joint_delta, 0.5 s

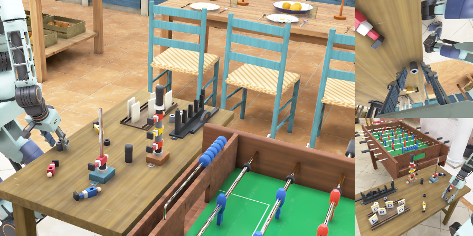R joints 34 28 -1 133 37 45 -158, 313 -59 33, 0 51 -86, -100 -1 0, 47. Torso joints 256. Base. Camera 1251 -1414 931, -30 85 -44, 93 36 4

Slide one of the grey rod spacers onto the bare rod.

R501502502501502496497460 B500500500
